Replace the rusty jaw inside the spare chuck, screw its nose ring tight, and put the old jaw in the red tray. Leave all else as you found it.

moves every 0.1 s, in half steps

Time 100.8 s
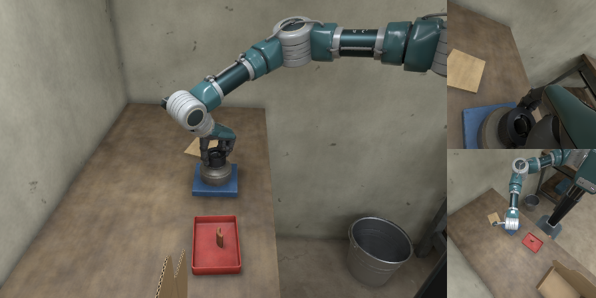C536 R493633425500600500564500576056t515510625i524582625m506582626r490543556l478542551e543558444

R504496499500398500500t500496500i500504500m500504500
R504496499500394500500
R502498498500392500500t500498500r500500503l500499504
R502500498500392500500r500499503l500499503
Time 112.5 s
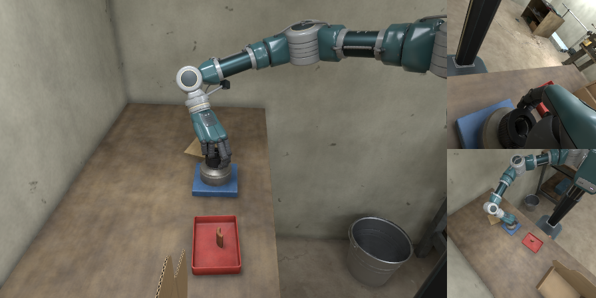C536 R493633425500600499562499422062t515508625i524585626m507586626r490540566l478539559e553562456

R502496498502390502500e432488418
R502496500504390501500
R500494500504394501500
R500496500504426499500
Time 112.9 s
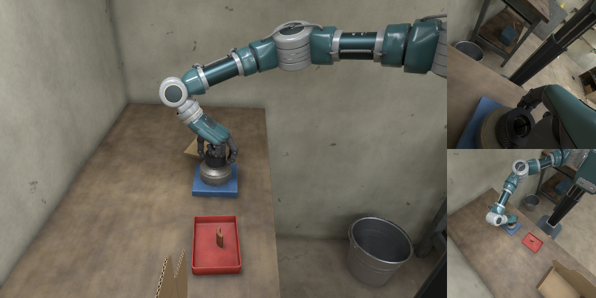C536 R493633425500600499599500485062t515508625i524585626m507586626r490540566l478539559e543560443

R500498500504466501500
hold
R502498502
Rt500501500i500499500m500498500
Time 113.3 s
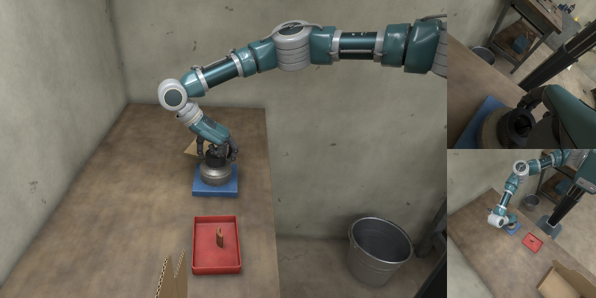C536 R493633425499600500600501492062t515508625i524585626m507586626r490540566l478539559e542560441

Rt500505500i500496500m500495500
R504496499500502500500
Ri500496500m500495500
R504498499500502500500t500499500i500495500m500495500
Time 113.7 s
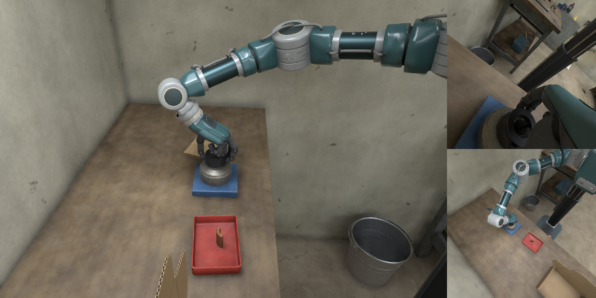C536 R493633425500600500600500491055t515511625i524581626m507581626r490540566l478539559e542560442

Rt501510499i499495499m500495498r500500499l500500499
R502498500500502500500t502524496i499490498m499490497r500500497l501501498
Rt503536491i498485497m499485495l501500497
R502498498500506500500t503534492r500500497l501501497
R504498497502534500500t504532493i498483498m500483496r500500497e503502504
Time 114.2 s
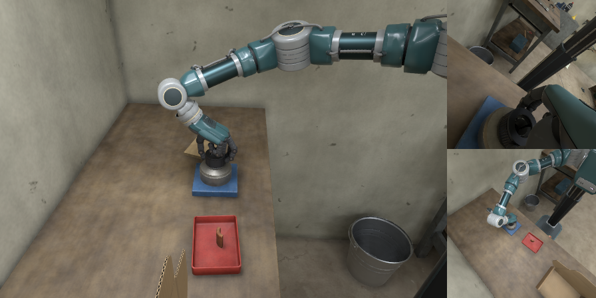C536 R493633425500600500599500489051t514514624i524580625m506580625r490540563l479539557e542560441

R504498497502572500500t503529494i499485498m500484496r500500497l501500498
R504498499500598502500t503526495i499486498m500486497r500500497l500500498
R504498499498606502500t502522497i499489499m500488498r500500497l500500498e548506564
R504498499500608500500t502519497i498490499m500490498l500500498
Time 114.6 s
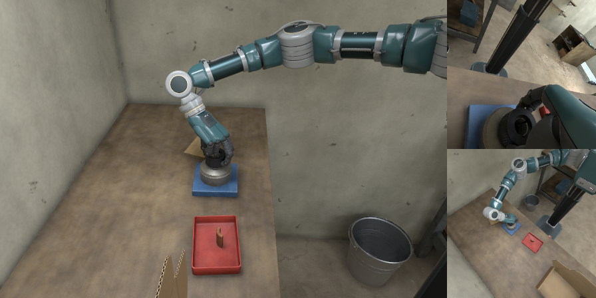C536 R493633425499600500575501434051t514513624i524579625m506580625r490540560l479540554e548561451

R502498500500608500500t503517498i498491499m500490498r500501498l500501498
R502498500500610502500t503515498i499492499m500490498r500501498l500501498e579494578
R502498500500610502500t503516498i499491499
R502498500500610502500t502518498i499490499m500489498r499501499l500501499e580484563
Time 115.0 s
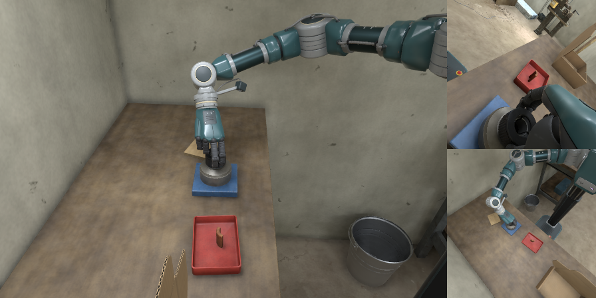C536 R493633425500600501507501400052t515513624i524580625m506580625r491541557l479541552e563560466

R502500502500608502500t502520497i498489499l500501499
R504498499500596502500m500488498r499501499e561470541
R504500501500578502500t501520497r500502499e538468525
R502500502500568502500m500488497
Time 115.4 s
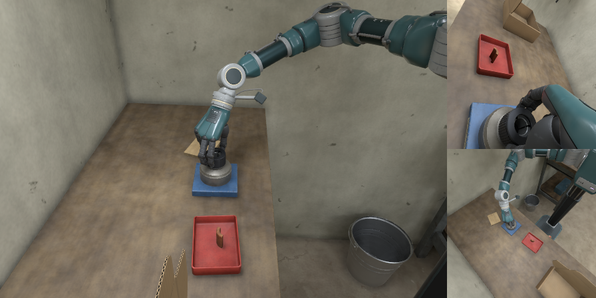C536 R493633425500600500442500418052t515514624i524580626m506581626r490542556l478542551e575554475

R502500502502564502500
R504500501502558502500e505470505
R504500499502552500500
R504500499502550500500
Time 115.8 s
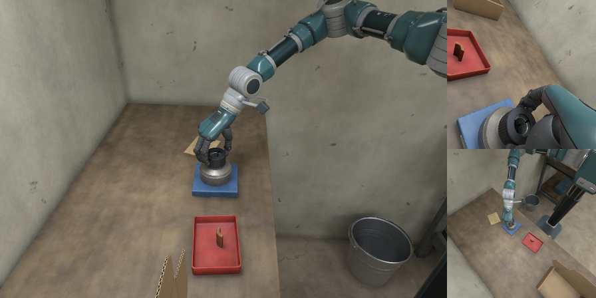C536 R493633425500600500414500449052t515514624i524580626m506580625r490543556l478542551e577549476

R504500499502554500500
R504500501502562500500
R504500501502568500500e489512494
R504500501502574500500
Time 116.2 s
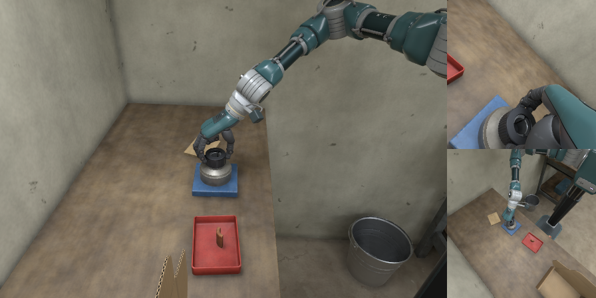C536 R493633425500600499401500489052t516514624i524581626m506580625r490543556l478542551e577550476

R504500499504588499500t499520496i499487498m500487497
R504500499504602499500
R504500499504610499500e430516455
R504500501502610500500
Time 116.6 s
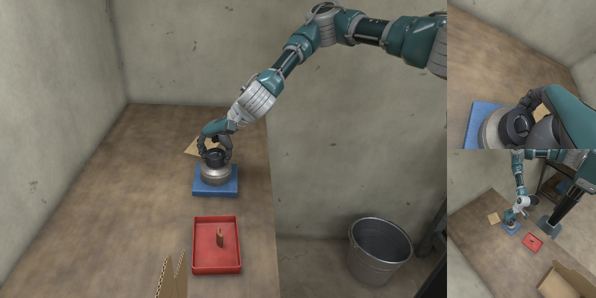C536 R493633425499600499417500555051t516513624i525580625m506580625r490543556l478542551e567554470

R504500499502610500500t499521497i498489499m500489498
R504498499502608500500e432526436
R504498499502608498500
R504498499502608498500e446526437
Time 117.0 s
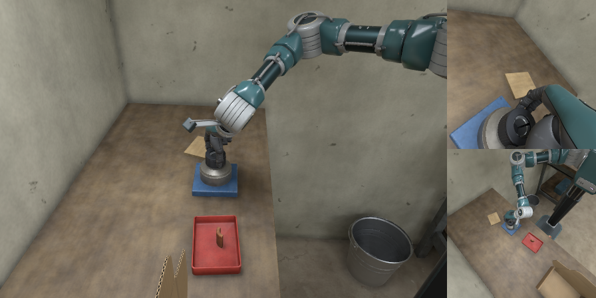C536 R493633425499600500480500598052t515512624i525579625m507579625r490543556l478542551e554559457

R504498499502608500500t500521497i498491499m500491498
R504498499502608500500
R504498499500608500500e465510450
R504498499500596500500e469484459
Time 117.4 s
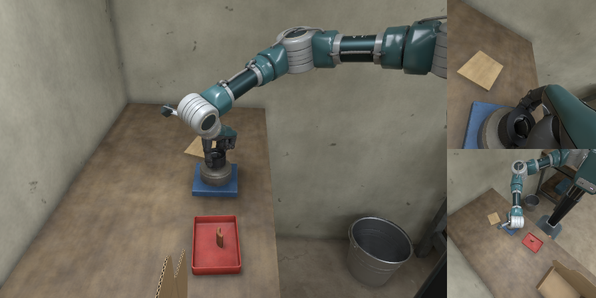C536 R493633425500600500555500584052t514512624i524579626m507579625r490543556l478542551e546564446

R504498497500556500500
Rt501520497
R504498499500502500500
hold
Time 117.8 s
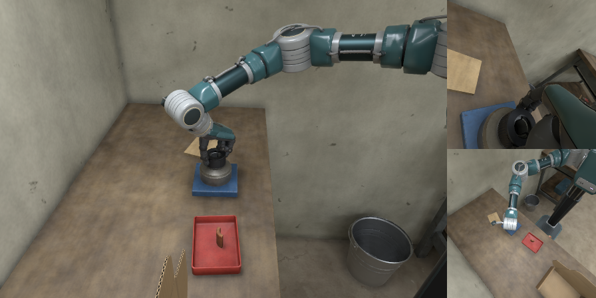C536 R493633425500600500574500567052t514512624i524578626m507579625r490543556l478542551e544562444

hold
Rt501513499i499495499m500494499e497492496
R504498497500496502500t500503500i500499500m500499500
Rt500499500i500501500m500501500e495486497
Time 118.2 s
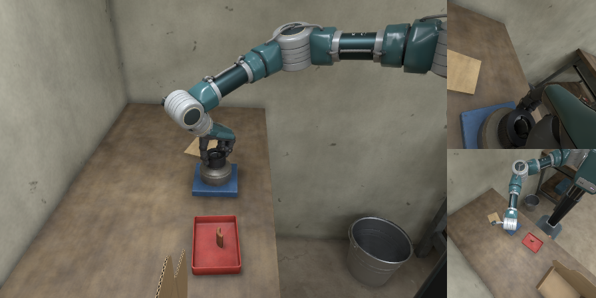C536 R493633425500600500574500567053t514511624i524579625m507579626r490543556l478542551e544561443

R502498498500490500500t500499500i500501500m500502500
R502498498500456500500t499499500i500502500m500502500
R502498498500418500500t499498500i500503500m500503500e511476522
R502498500500396502500t500496500i500506500m500505500r500499502l500499501
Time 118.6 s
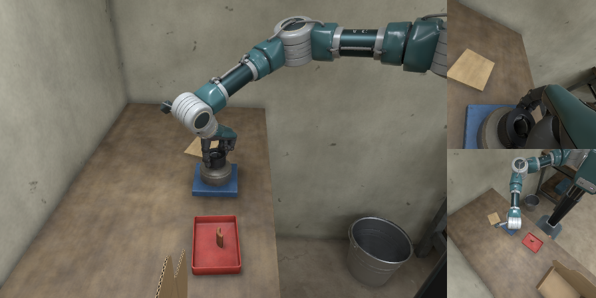C536 R493633425500600500551500586057t514509624i525581626m507581626r490543556l478542551e545557446

R502498500500392500500t500498500i499505500m500504500r500497503l501497503
R504500499500392500500t501500500i499503500r500499505l501498505
R502500498500392500500r500499503
R502498498500392500500r500500502l500500502
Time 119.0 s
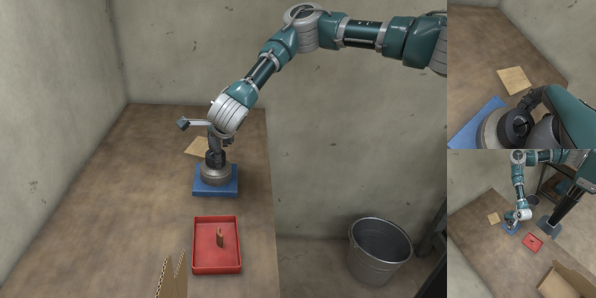C536 R493633426500600500476500597063t514507624i524586626m507585626r490541560l479539555e552552456

R502498498498392500500r500501504l500501503e561478561
R502498498498392500500t500501500r500500504
R502498498498392500500l500500503e571482557
R502498500498392500500
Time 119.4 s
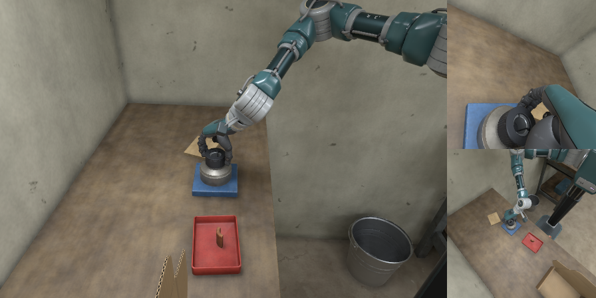C536 R493633425501600500414500552063t515508624i524586626m507585626r490541564l478540558e565548468

R502498500498394502500r500499501
R502498500498408502500r500499501
R502498498498422500500l501500501
R500498498498430500500i500499500r500500501
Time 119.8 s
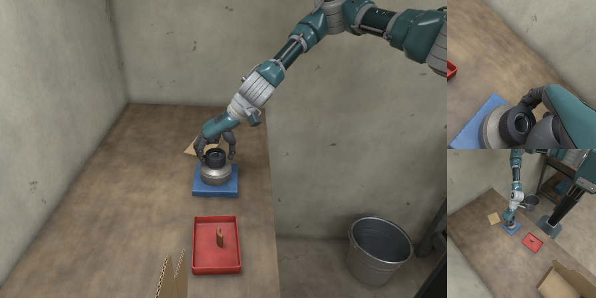C536 R493633425501600501401501487063t515508624i524586626m507586626r490540566l478539559e575546475

R500498498498442500500e490456492
R500496500498454502500
R498496500500460502500e488484492
R502498500500462500500
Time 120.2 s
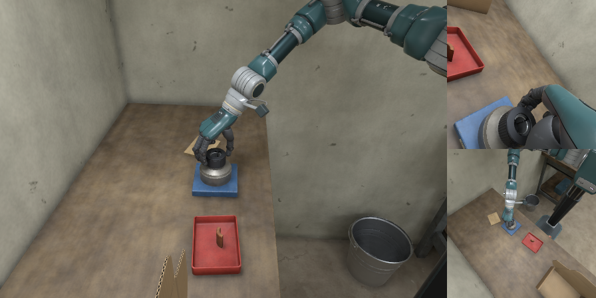C536 R493633425500600501412500452062t515508624i523585626m507586626r490540566l479539560e573539473

R502500498500460500500e512540510
R503500495500454500500
R504500497500444500500
R504496497500436500500
